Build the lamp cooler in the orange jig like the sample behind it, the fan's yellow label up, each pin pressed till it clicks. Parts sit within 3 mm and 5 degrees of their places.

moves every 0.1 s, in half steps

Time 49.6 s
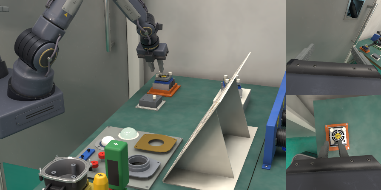C523 R512660693518590541593498463027e461547640 L356605741584519551553491416110e320536660

R490504397499500502500
R489516393
R489522391
R489522397501500502500
R489526422
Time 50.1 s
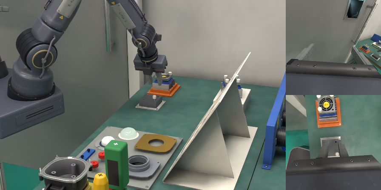C523 R509664665517590541593499463027e462545621 L356605741584519551553491416110e320536660

R493530450499500502500
R498536478
R498536494500500500473
R499524498
R498508499
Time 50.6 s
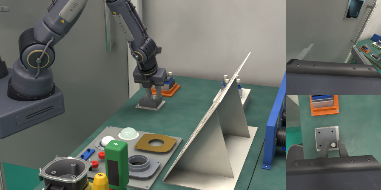C523 R508673658516590541593500463023e468550617 L356605741584519551553491416110e320536660

hold
hold
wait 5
R499500502
hold
hold
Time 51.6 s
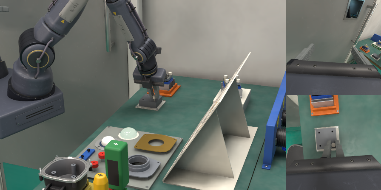C523 R508673658516590540593500463012e468550617 L356605741584519551553491416110e320536660

R498480501
R499460502
R503438512
R509430525
R518444551
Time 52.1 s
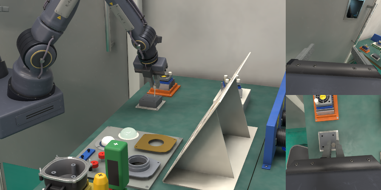C523 R509661661516590540593500463012e459544620 L356605741584519551553491416110e320536660

R525470576
R531484589
R533486591
R531488585
R525488578
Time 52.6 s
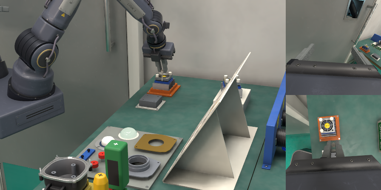C523 R518656683516590540593500463012e461546635 L356605741584519551553491416110e320536660

R521490561
R513492540
R507496517
R501498504
hold
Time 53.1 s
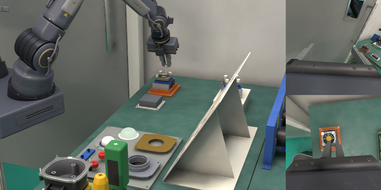C523 R521655693516590540593500463012e462548641 L356605741584519551553491416110e320536660

hold
R498498499
hold
R498498499
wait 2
R500506500499500498500
R501516502501500496500
R501518502
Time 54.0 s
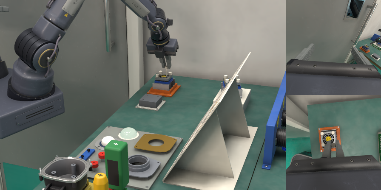C523 R521657693518590540593499463012e462549642 L356605741584519551553491416110e320536660

R500516500
R498516501
R498520499
R498524499
R498526501
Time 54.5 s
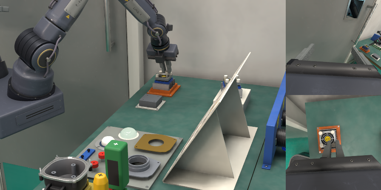C523 R521662693518590541593498463012e465551642 L356605741584519551553491416110e320536660

R498528501
R498530501
R498534501
R498532501
R498522501
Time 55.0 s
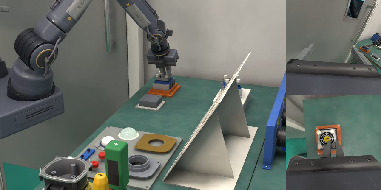C523 R522667693518589541593498463012e468554643 L356605741584519551553491416110e320536660

R498516501
R498508499
R497498497
R497496497
hold
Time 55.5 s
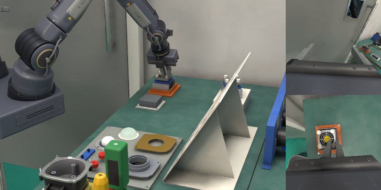C523 R522667693518590541593498463012e468554643 L356605741584519551553491416110e320536660

hold
R498498499500500500515
R498500499
hold
R498496499
R498480499
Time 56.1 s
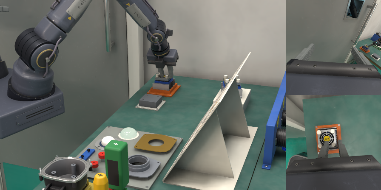C523 R521666693518590541593499463027e468554643 L356605741584519551553491416110e320536660

R496460495500500500533
R488444478506500498500
R481434460511502495500
R475438440515502494500
R471446431519502495500
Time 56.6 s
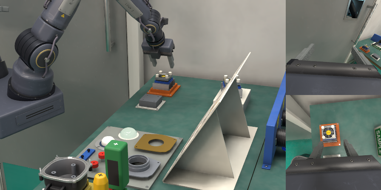C523 R517651683521585548592499461060e460545630 L356605741584519551553491416110e320536660

R468452428519502495500
R469456432519502493500
R475466447515502494500
R485478467510500497500
R492488486
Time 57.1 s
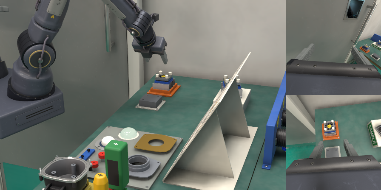C523 R511642669526576559592500460060e450539611 L356605741584519551553491416110e320536660

R496496495
hold
hold
hold
hold
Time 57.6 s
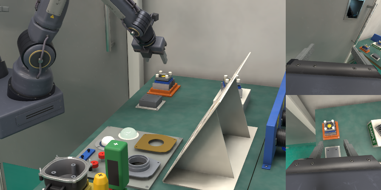C523 R511642669526577559592500460060e449539610 L356605741584519551553491416110e320536660

R500500500
hold
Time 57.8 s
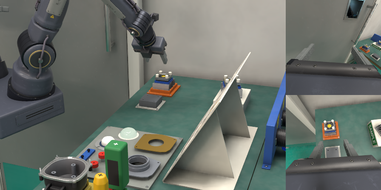C523 R511642669526577559592500460060e449539610 L356605741584519551553491416110e320536660

R500500500
hold
hold
hold
hold
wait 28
done
